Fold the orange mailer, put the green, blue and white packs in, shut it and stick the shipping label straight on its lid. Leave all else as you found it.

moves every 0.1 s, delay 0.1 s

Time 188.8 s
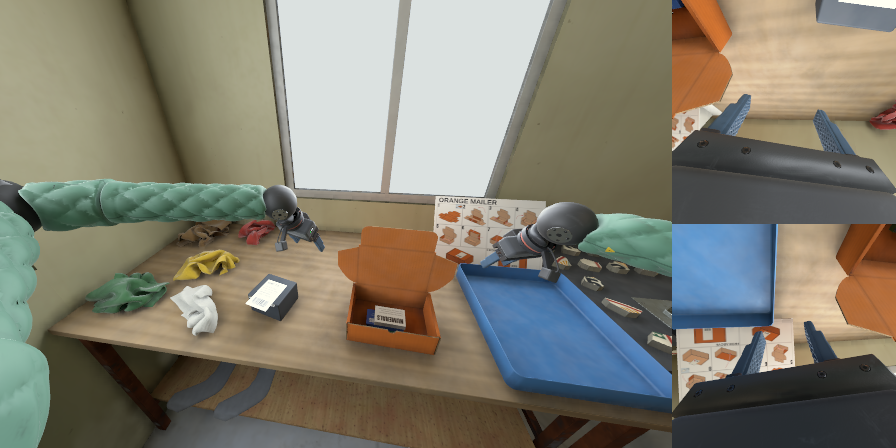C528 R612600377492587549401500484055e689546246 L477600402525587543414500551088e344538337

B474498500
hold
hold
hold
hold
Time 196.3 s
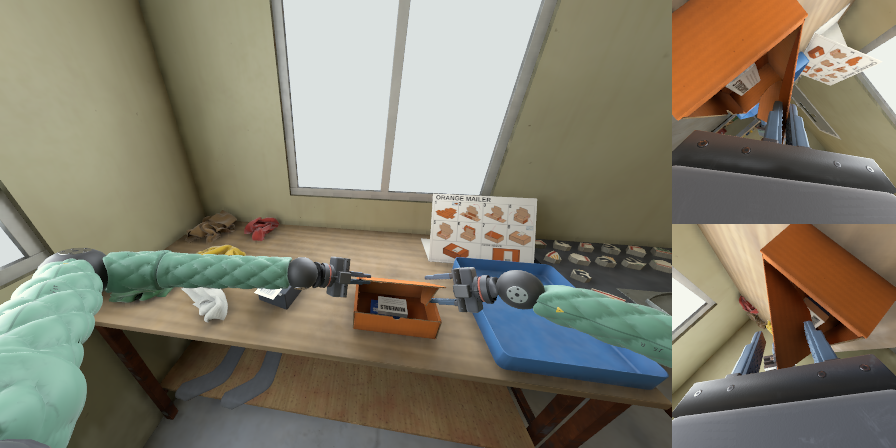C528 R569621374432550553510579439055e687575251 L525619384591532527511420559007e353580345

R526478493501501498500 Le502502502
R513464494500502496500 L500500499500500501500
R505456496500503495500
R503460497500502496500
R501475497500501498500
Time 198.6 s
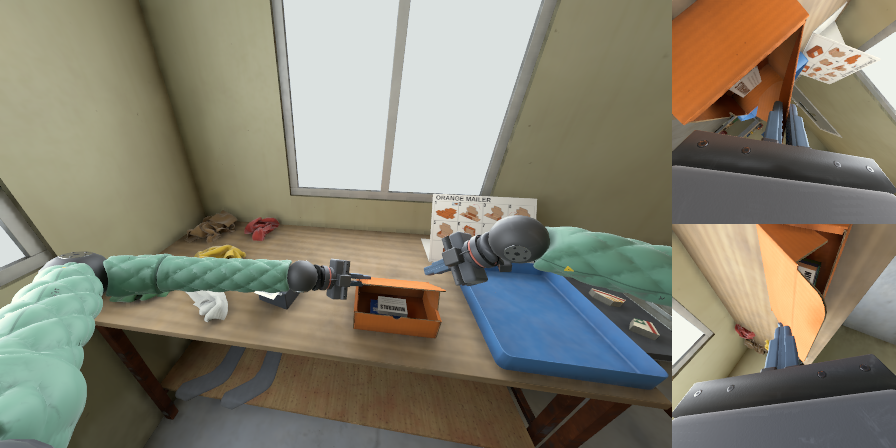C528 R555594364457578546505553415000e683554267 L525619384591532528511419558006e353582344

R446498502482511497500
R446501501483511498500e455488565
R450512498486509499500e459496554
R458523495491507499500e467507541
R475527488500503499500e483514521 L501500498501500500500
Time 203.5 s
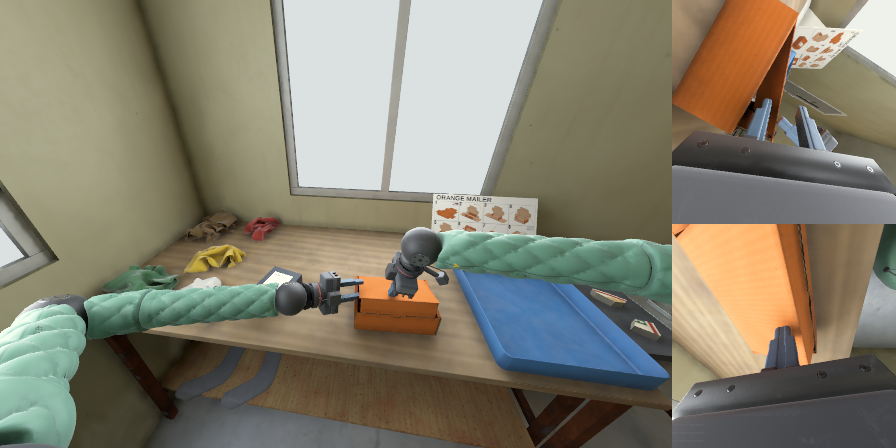C528 R540621370486595528487526404000e660554302 L516622377592519536507405531034e346601329

R502514497496500500500 L463474492
R504528495493500499500e495513506 L463461498
R504528496493500499500 L456463499500501501500
R503518498 L448476495
R502511498499501499500 L441487492500502501500
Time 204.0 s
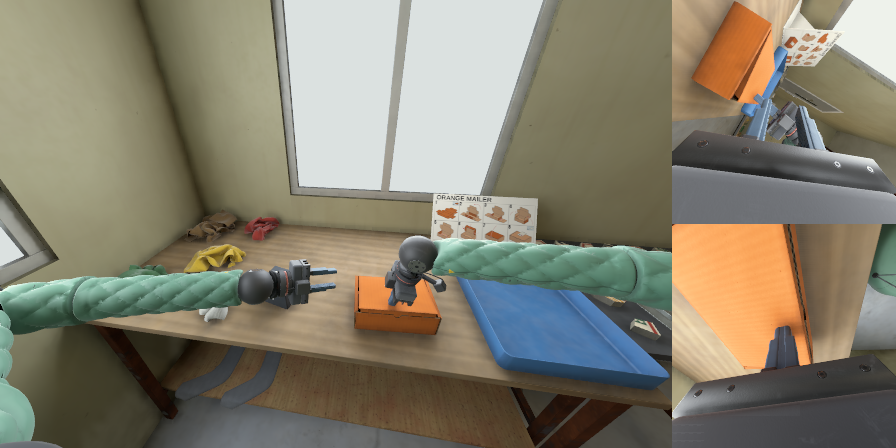C528 R541630369487597520487518403000e660557303 L495608375592519535508405531034e330581316

R502510498499501499500 L439495490
R501506498 L439498491500502500500
R502500499 L440502490499502501500
R504487498 L441501490
R507474498 L440500490500501501500
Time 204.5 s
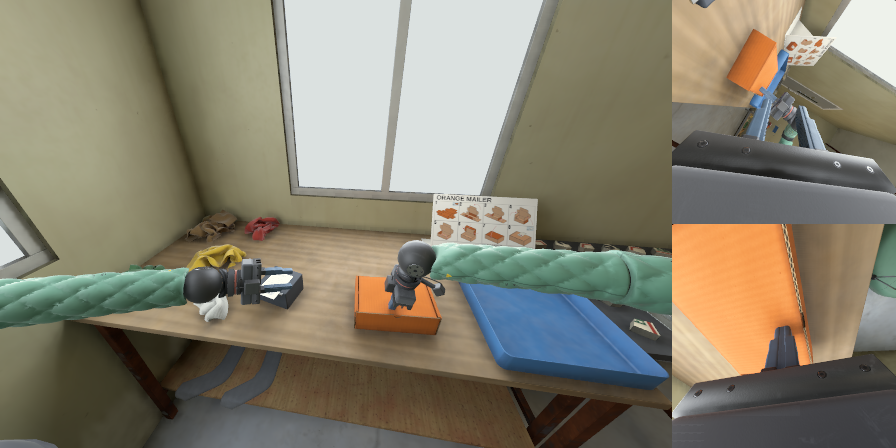C528 R541633369488598519487517402000e660559304 L464607371592521532510406531034e314559289

R513462498498500498500 L441500490500502501500
R520458498496500497500e505475494 L443504494
R531465500495500497500e509476488 L462517506500502501500
R541475503494500497500 L482528518500502501500
R548488506494500497500 L498524516
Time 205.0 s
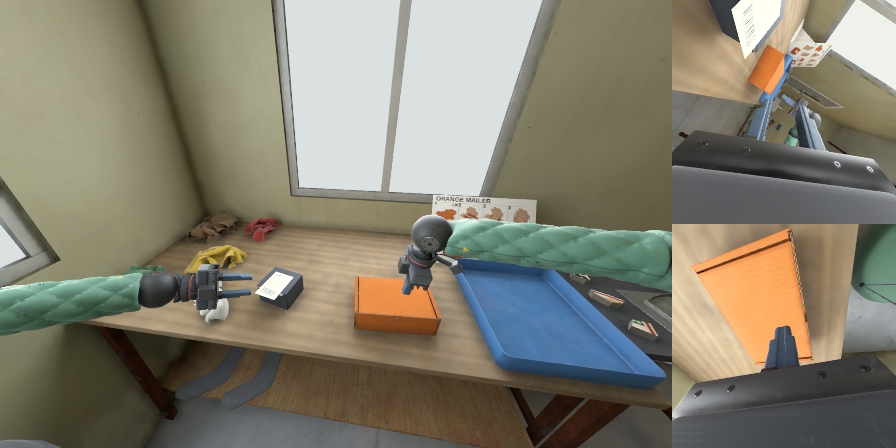C528 R552616369492599514487513402000e664549300 L439612370593522530512406531034e309549267

R551492508494501497500
R552495506495501497500
R551494504495500496500 L501497497
R550494505495500496500e509495486
R547496506495500497500 Le502500508
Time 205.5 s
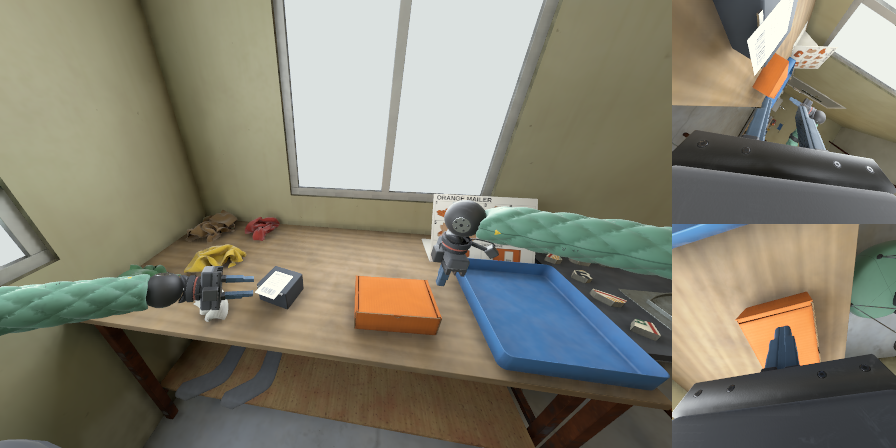C528 R577613373497600504487503401000e672547287 L438616373593522529513406531034e309552271

R531498504497500498500
R512498502
R501499499500500499500
hold
hold
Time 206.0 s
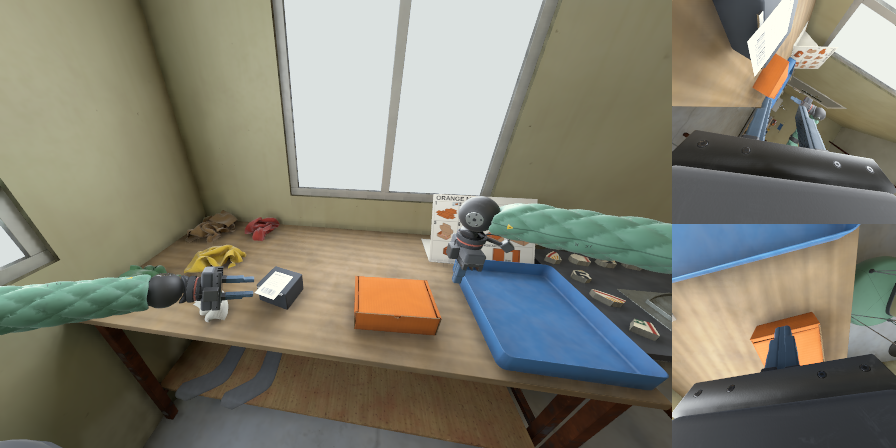C528 R587612374500600500487500401000e674545283 L438616373593522529513406531034e309551272

hold
R502499499
hold
R502499498
R501499498 L500498498
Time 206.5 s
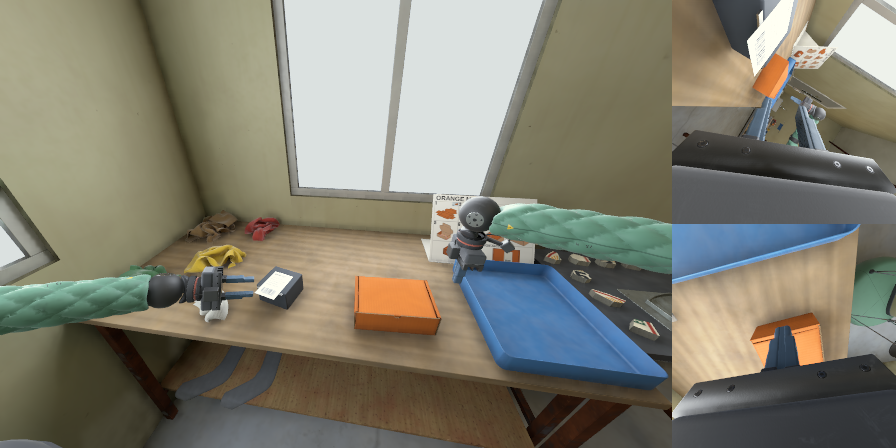C528 R588612374500600500487500401000e675545283 L438616373593522529513406531034e309551272

hold
hold
L502522502
L503543505
L505543508
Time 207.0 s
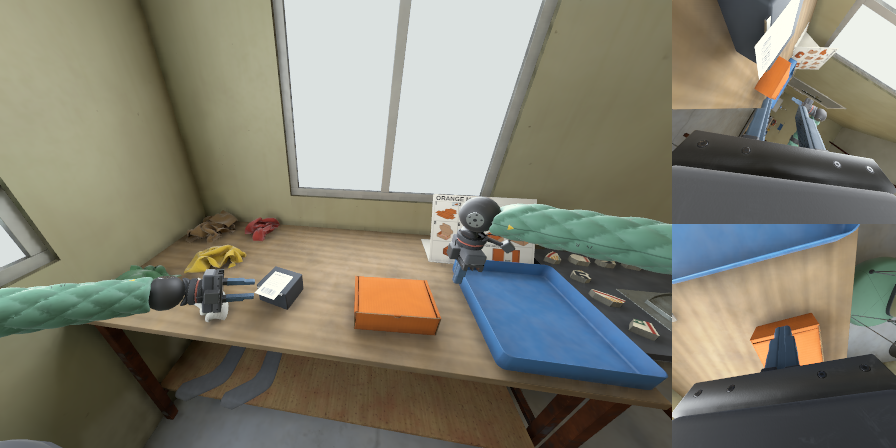C528 R588612374500600500487500401000e675546283 L438619374593522529513406531034e309552273

L505524511
L507510512
L507502513500500501500
L508498514
L507498514
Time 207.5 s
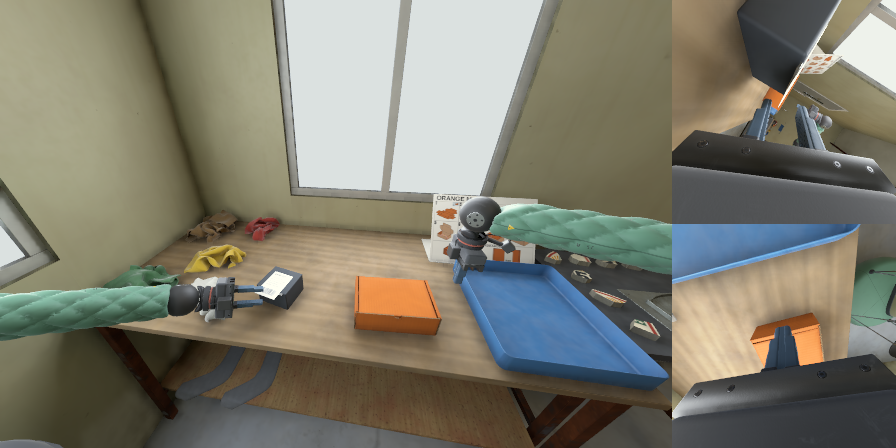C528 R588612374500600500487500401000e675545283 L441632380593523529513406531034e312558284

L505498509
hold
hold
hold
L500498498500500500495
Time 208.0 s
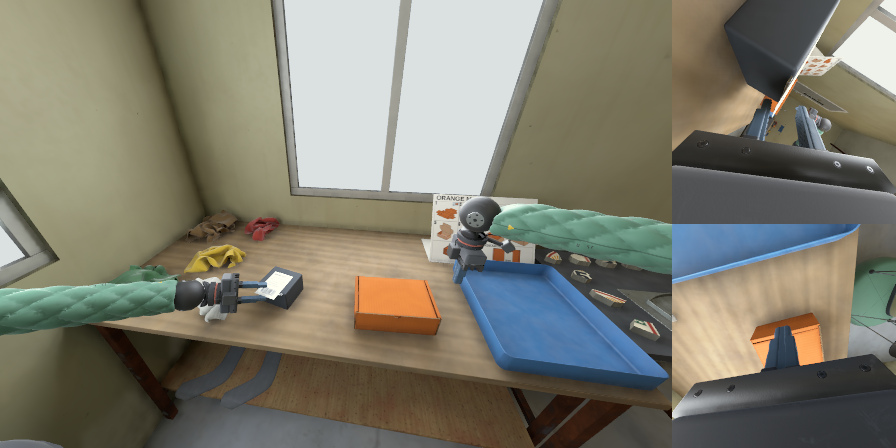C528 R588612374500600500487500401000e675545283 L442632384593523529513406531034e313560287

L501499499
L501499499500500500495
hold
L500498499500500500495
hold
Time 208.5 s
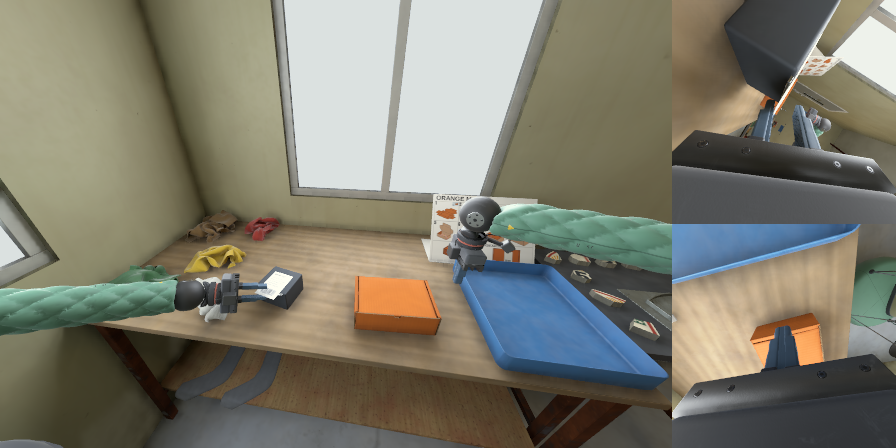C528 R588612374500600500487500401000e675545283 L442632384593523529513406532021e313560287

L500498499500500500495
hold
L501499499500500500495
hold
L501499499500500500497
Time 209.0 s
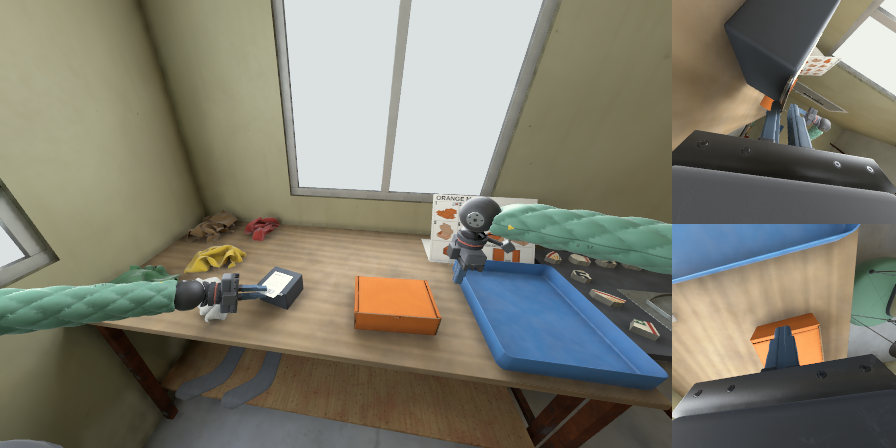C528 R588612374500600500487500401000e675545283 L442632384593523529513406532011e313560287

hold
L500498498500500500497
hold
hold
hold
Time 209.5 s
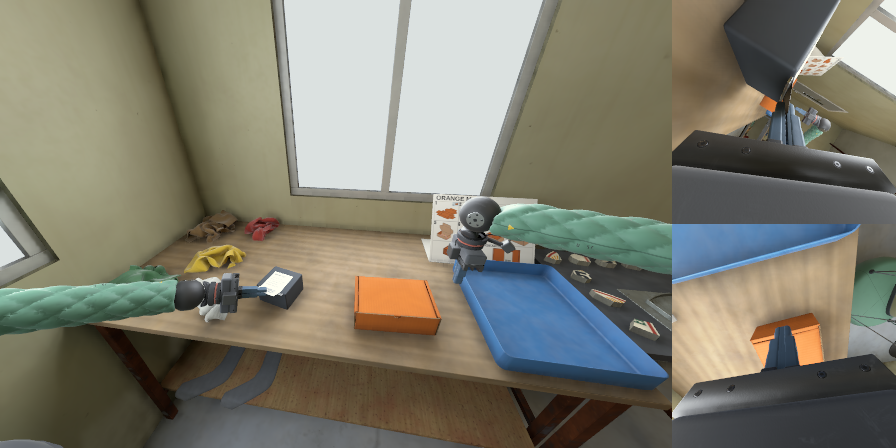C528 R588612374500600500487500401000e675545283 L442632384593523529513406532001e313560287

L500498498
L500492496
L499485495
L498480494
L498478493
L497470488
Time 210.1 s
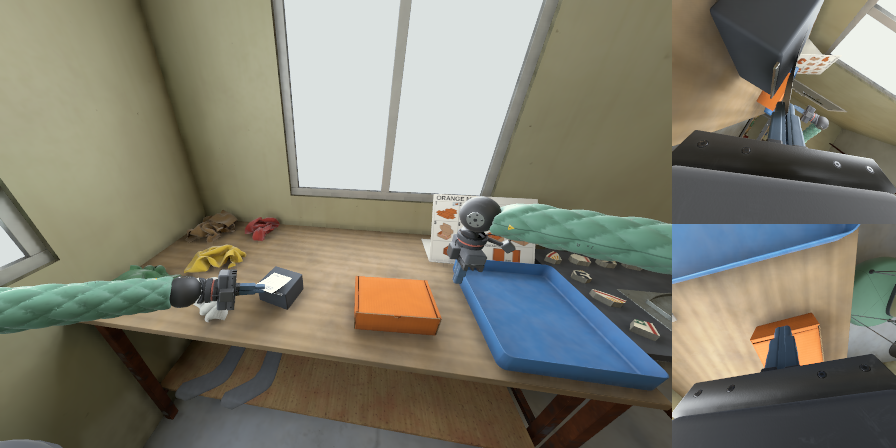C528 R588612374500600500487500401000e675545283 L442626382593523529513406532000e312558284

L498461483
L510462483
L526470487501500500500
L540483494501499500500
L547492499500497500500
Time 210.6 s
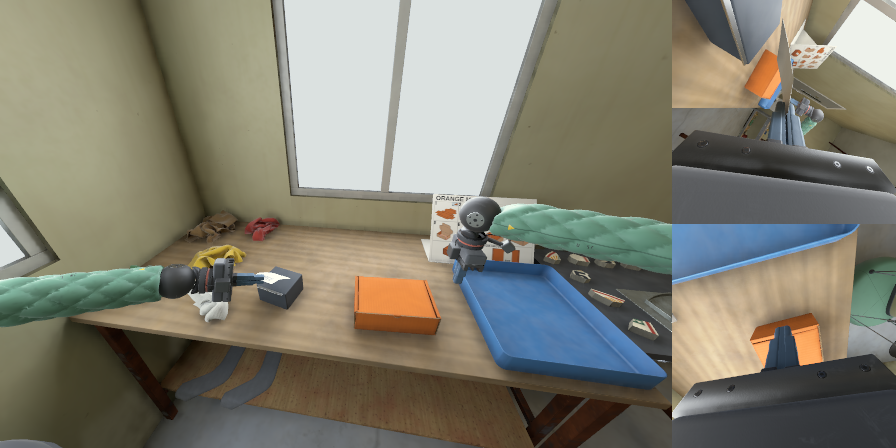C528 R588612374500600500487500401000e675545283 L447611376593523530513406531000e310553278

L550497502500496500500
L549498502500496500500
L550498501500495500500
L550498501500495500500
L549498501501495500500
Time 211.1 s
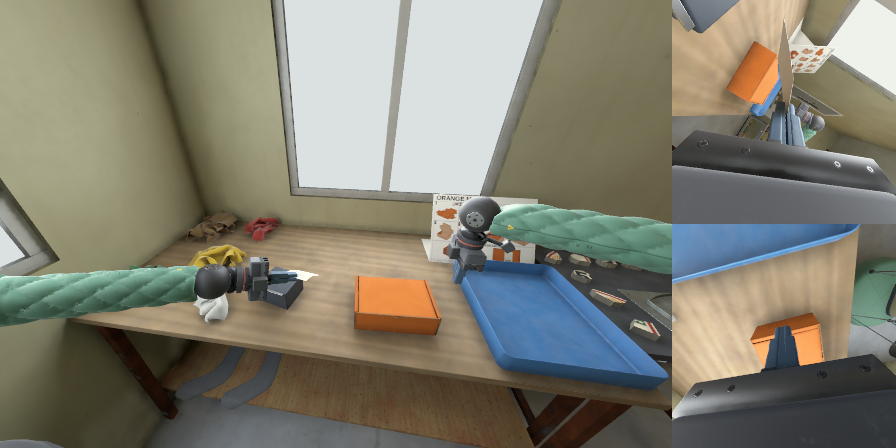C528 R588612374500600500487500401000e675545283 L472610377590523536511406533000e316562294

L548498501501495500500
L548499501500495500500
L549498501500495500500e532522549
L550498501500495500500
L549498501500495500500
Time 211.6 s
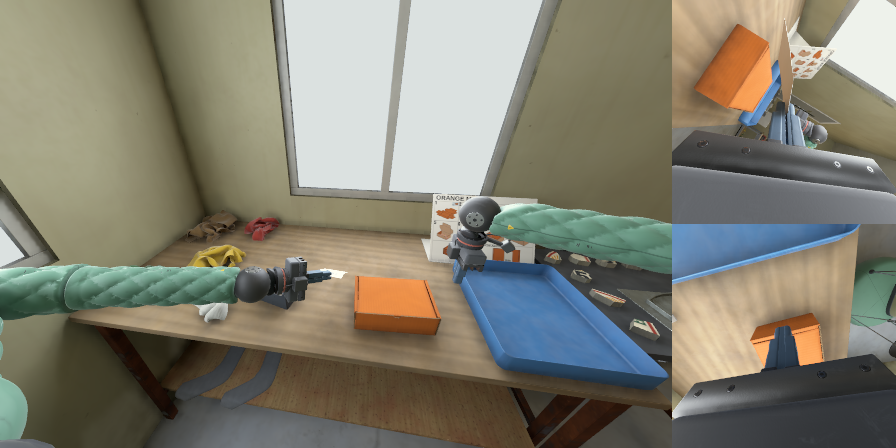C528 R587612374500600500487500401000e674545283 L497609379587523544508406533000e329571318

L549498502500495500500
R498499500 L549498502500495500500
R488503510 L548499502500495500500
R477507521500499500500 L548499501500495500500e550518542
R469509528500498500500 L548501500500495500500
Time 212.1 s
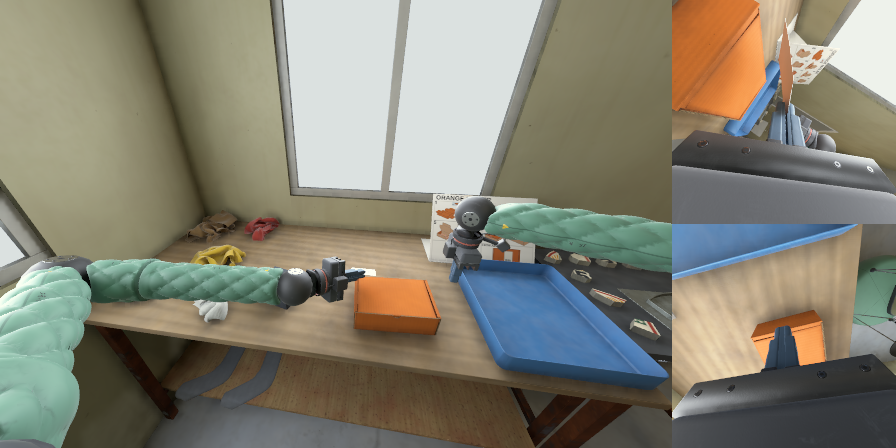C528 R585613375500600500487500401000e673545285 L519609380583523550505406534000e349582340

R468509529500498500500 L548503499501495500500
R468509528501498500500 L547510495
R471508525501498500500 L542514493500498500500e548523523
R482504515 L525510494
R492500505 L510503495500499500500
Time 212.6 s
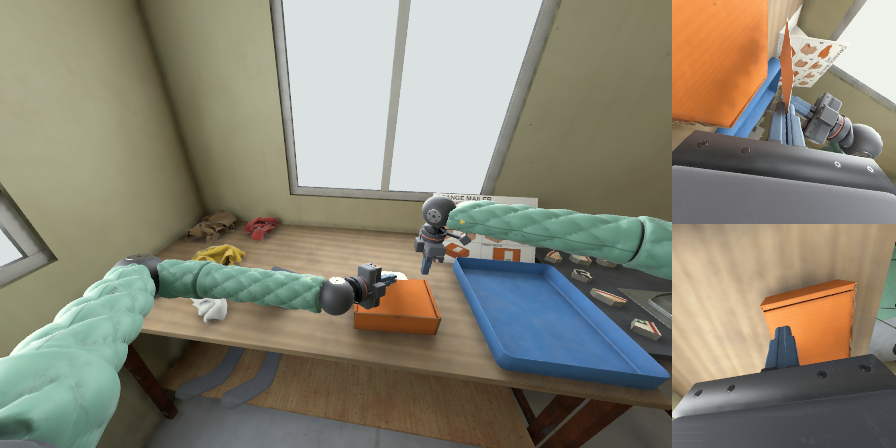C528 R569619390500600500491500400000e660548301 L544614379580523556503406534000e374593355

R499498499
L500498498
hold
hold
L500500501
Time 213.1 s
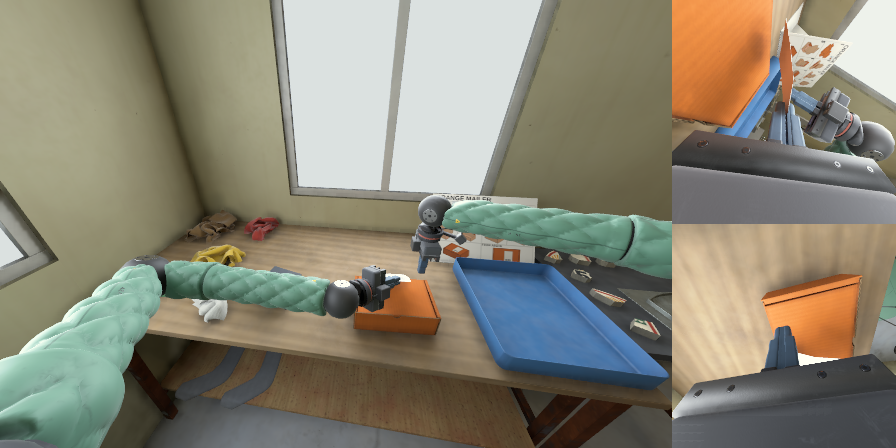C528 R568619391500600500491500400000e658548304 L545614378579523556503406534000e377595357

R500499500 L499500501
hold
hold
hold
L500504494
L500510489
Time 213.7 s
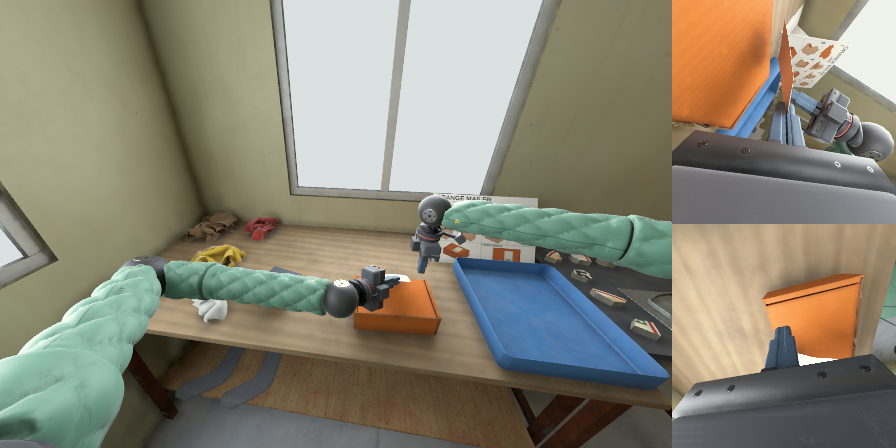C528 R568619392500600500491500400000e658548304 L545615379579523556503406534000e376595357

L500513486
R498499499 L499511487
R485501499 L499512489
R471504500 L499512491
R463506500500499500500e475505525 L499513492
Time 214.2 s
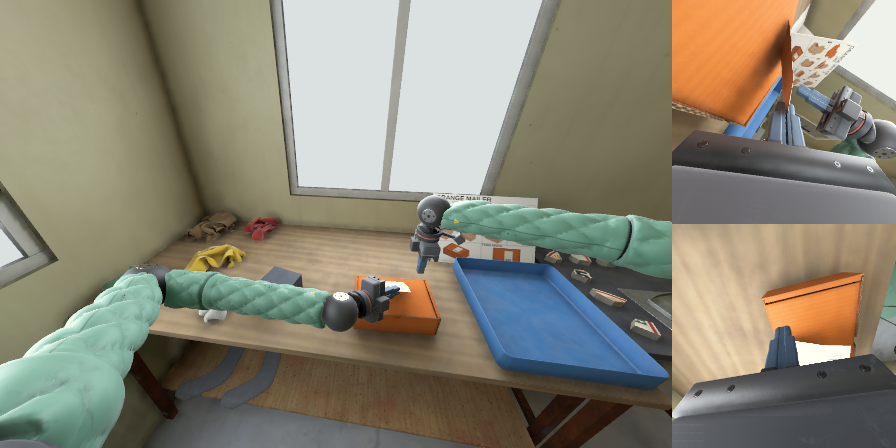C528 R566619392500600500491500400000e657549305 L545621374579523556503406534000e376600355

R463508500e476505523 L499512493e501509497
R466512499e478509521 L500512494e502507497
R470516498e478512520 L500511495
R483521497 L500509496
R494521498
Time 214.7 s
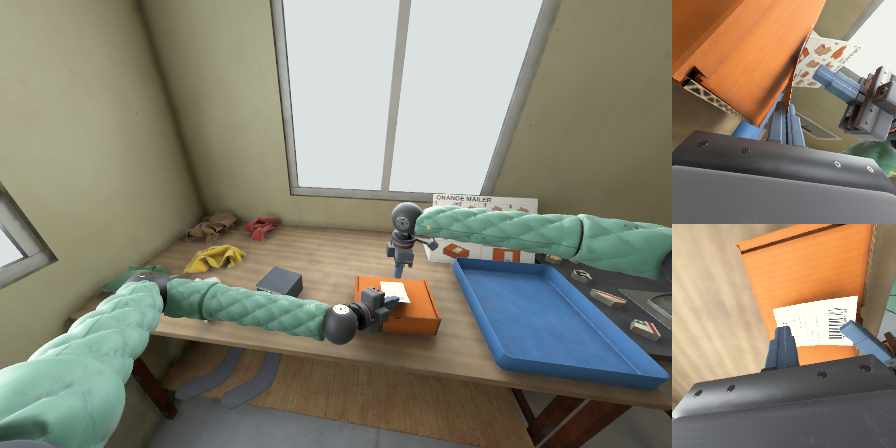C528 R548625392500600500492500400000e647551315 L545628371580523556503406534000e377605352

R500515498
R501510498
R501506498
R500505499
R500503499
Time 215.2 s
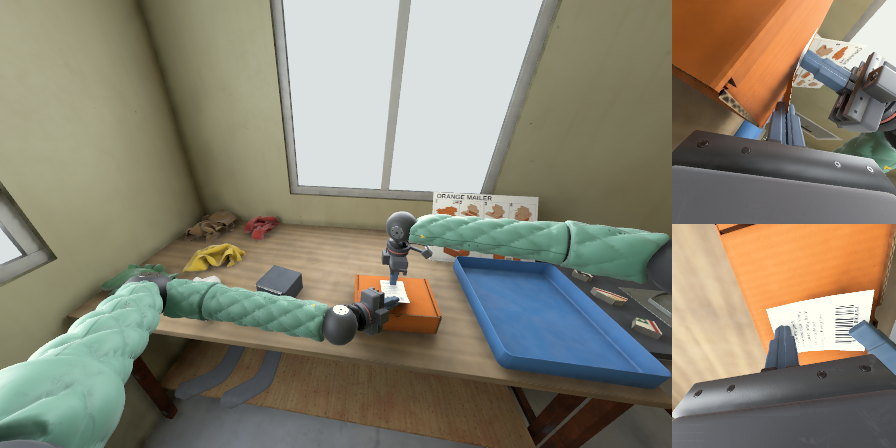C528 R546632391500600500491500400000e646554316 L544628370579523556503406534000e376605352

hold
hold
L501498499500500500514
L501497499
L501496499
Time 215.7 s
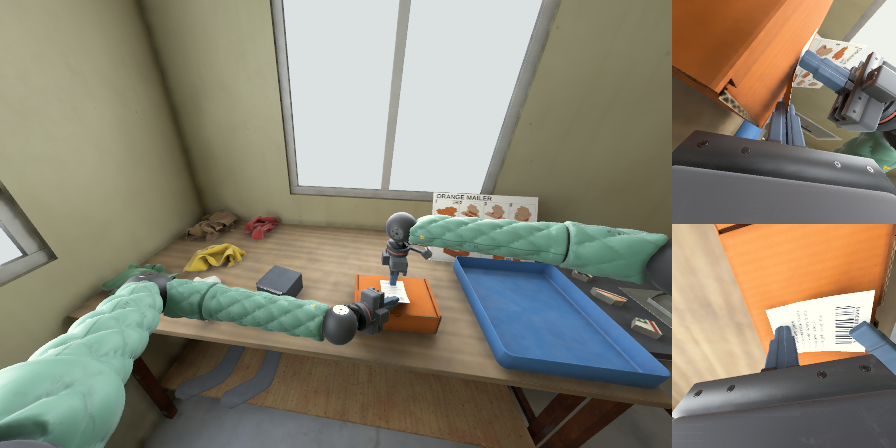C528 R547632392500600500491500400000e646554316 L545628371579523556503406534000e377605353

L500496497
L496496488
R500501499 L489494479500502500500
R500492497 L477491481500512501500
R500484493 L465488490501521500500
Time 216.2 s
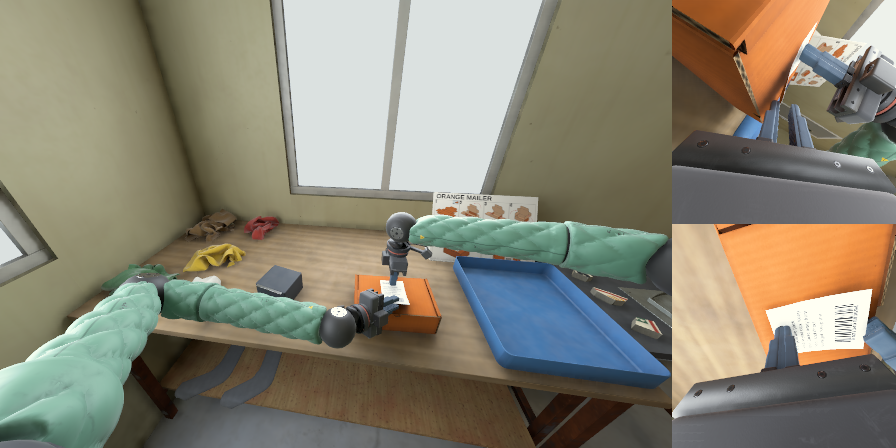C528 R546632392500600500492500400000e645554316 L543626367580523555503406534014e374605352

R498483480 L453484501501521500500
R497491468 L448485507500515500500
R499502474 L447484513500511500500
R501510487 L447485515500509500500
R501514497 L448486517500508500500
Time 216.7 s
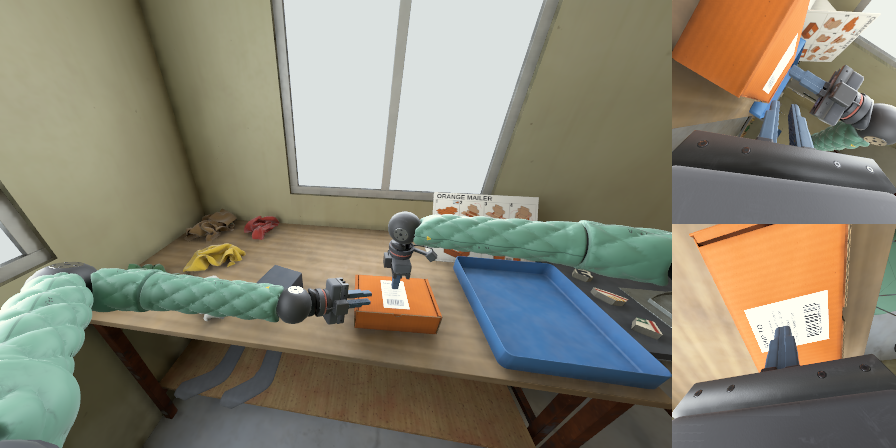C528 R546628382500600501492501400000e650552313 L521619367592523531513406532014e347584337

R501513499 L451488516500507500500
R500508499 L469491509
R501501498 L488495502500502500500
R501492497
R500483493
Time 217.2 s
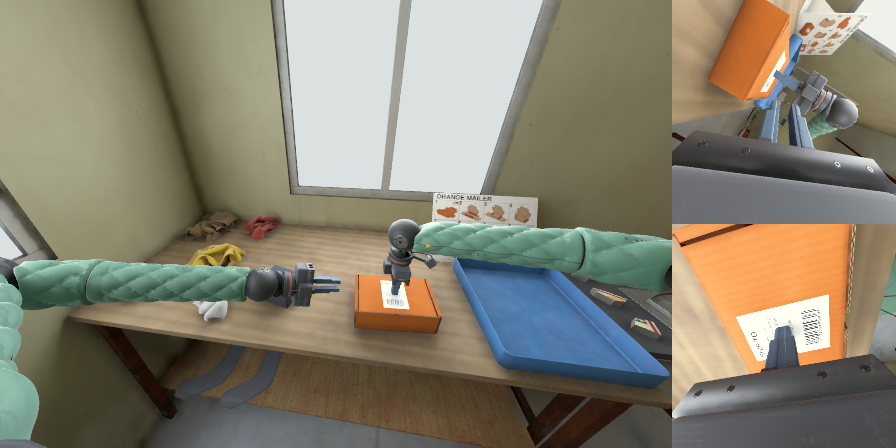C528 R546632382500600500491501400000e650555313 L501615373595523523515406530014e333571324

R499482481e503491497
R498491469e506495494 L501498498
R499502475
R500510488
R500513498
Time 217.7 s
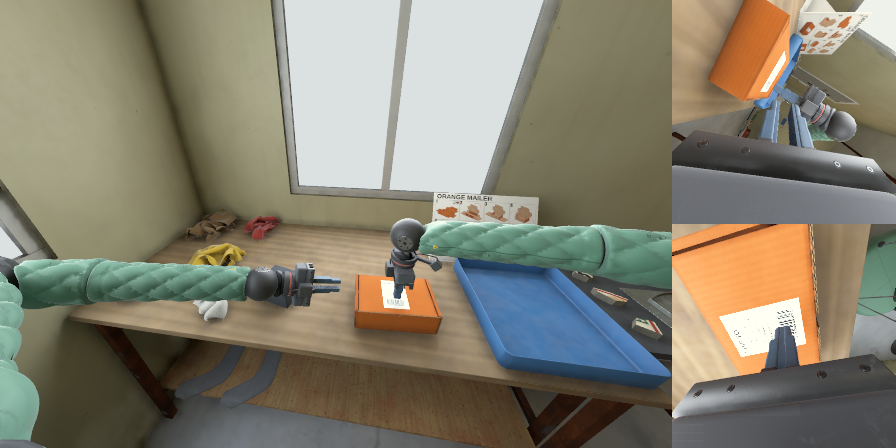C528 R545628373500600501492501400000e653551310 L501615373595523522515406530014e333570324

R500514499
R500509499
R501500498
R501489497
R501477497
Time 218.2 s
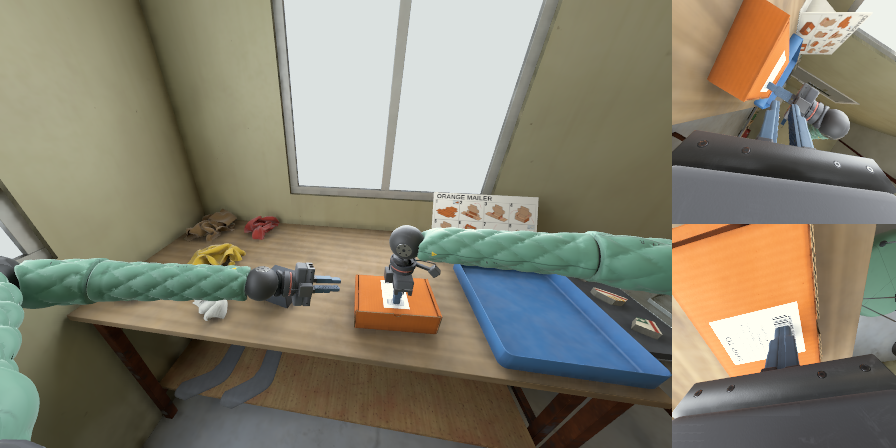C528 R545632373500600500492500400000e653554310 L501615373595523522515406530014e333570324

R500478497
R500488498
hold
hold
hold
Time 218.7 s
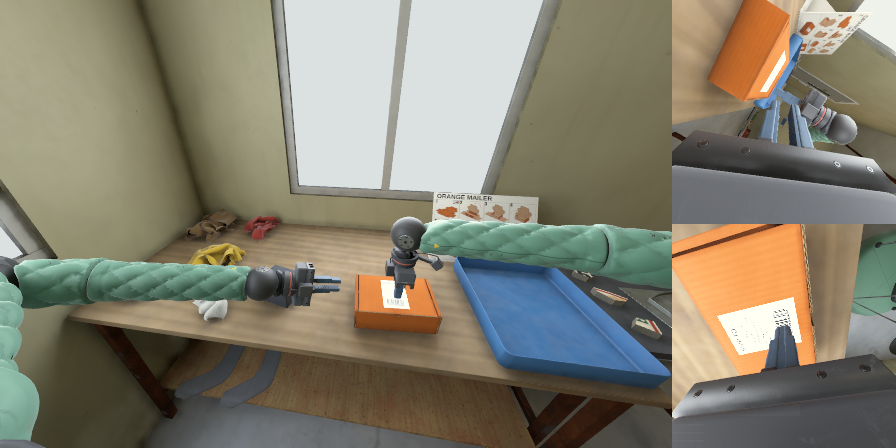C528 R545626372500600500491500400000e653551310 L501615373595523522515406530014e333570324

hold
R501498498 L501498498
R501498497 L501498497
hold
hold
hold
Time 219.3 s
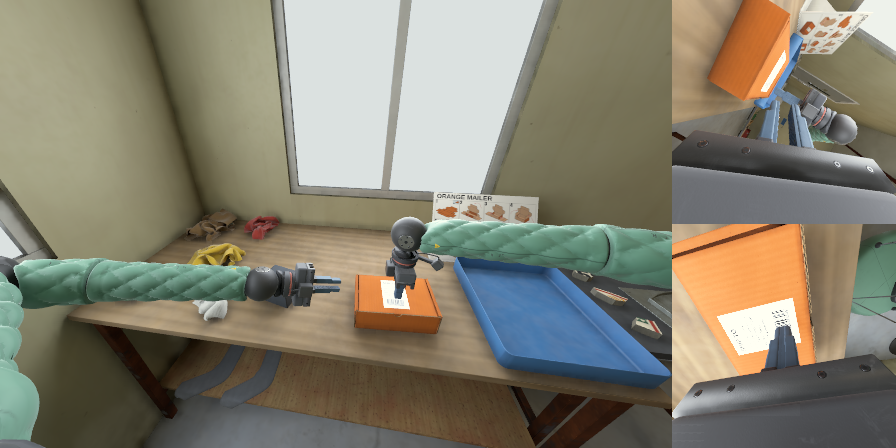C528 R545626372500600500492500400000e654551309 L502614373595523522515406530014e333570324

R511480497500500500540 L501498499500500501540
R522462494500500500540e515482484 L501498499500500501540
R535458489500500500540e522480475 L501497498500500500540
R542468483500500500540e527487468 L500499498500500500540
R547476479500500500540e529493463 L500499499500500500524
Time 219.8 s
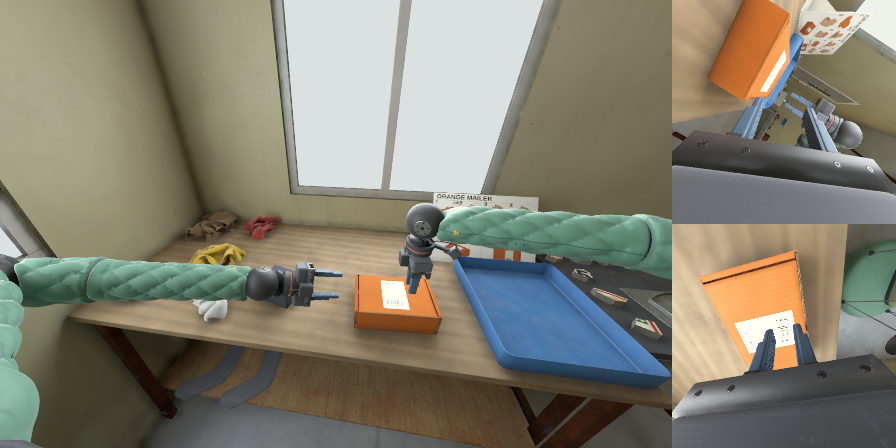C528 R555614369500600500492500400036e659545303 L502615373595523522516406531065e333569324

R548479478500500500536e529494460
R548481477
R544482479
R528488486
hold
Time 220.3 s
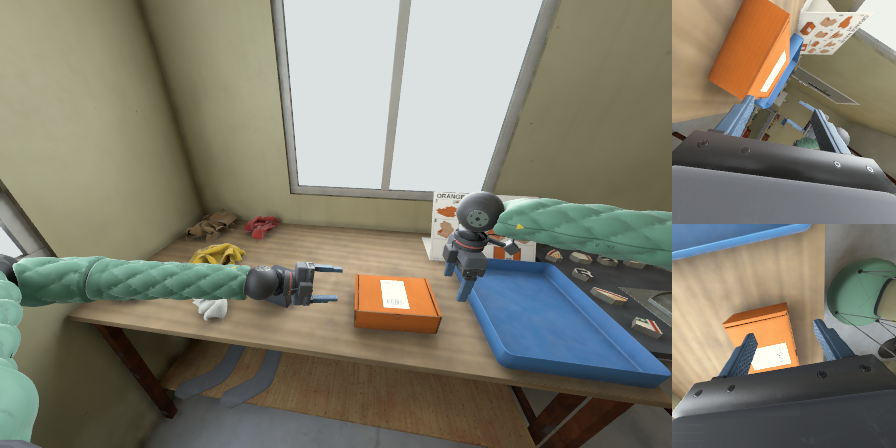C528 R576604360500600501492501400080e675541280 L501614373595523522516406531079e333569324

R500499499
hold
hold
hold
hold
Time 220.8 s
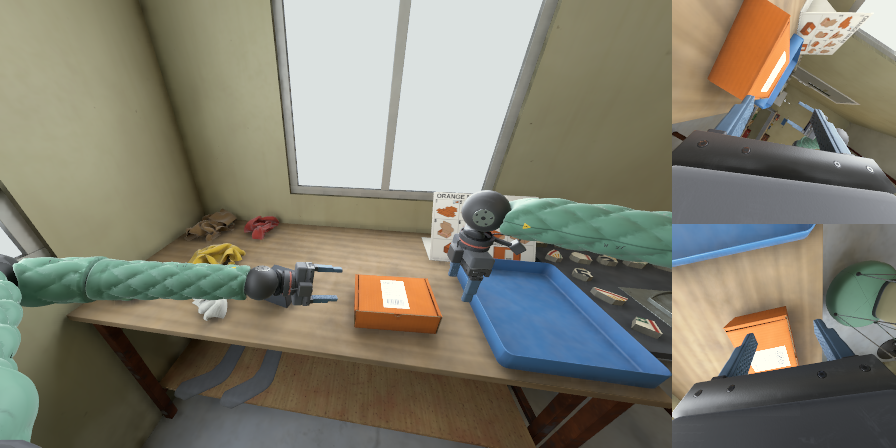C528 R579603358500600500492500400080e676541278 L501614373595523522516406531079e333569324

hold
hold
hold
L501499499
hold
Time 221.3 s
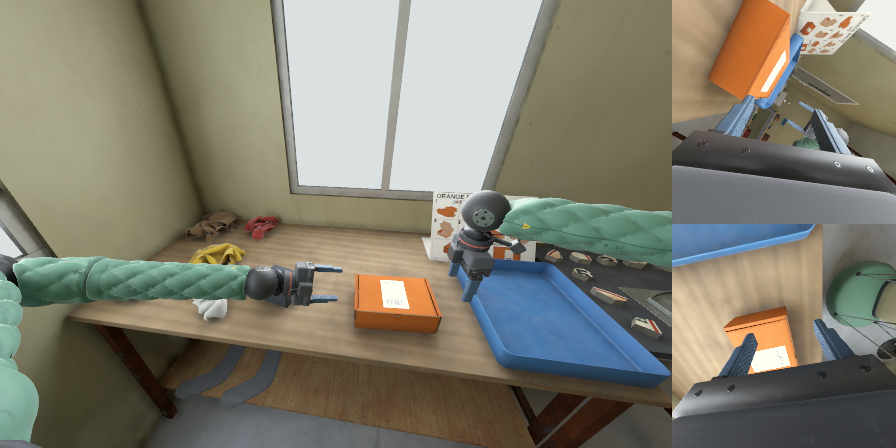C528 R579603358500600500492500400080e676541278 L501614373595523522516406531079e333569324

hold
hold
hold
hold
hold
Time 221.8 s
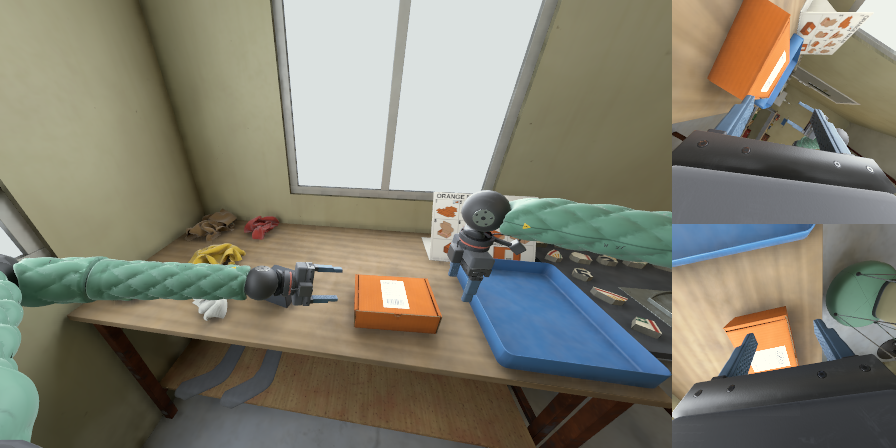C528 R579603358500600500492500400080e676541278 L501614373595523522516406531079e333569324

done
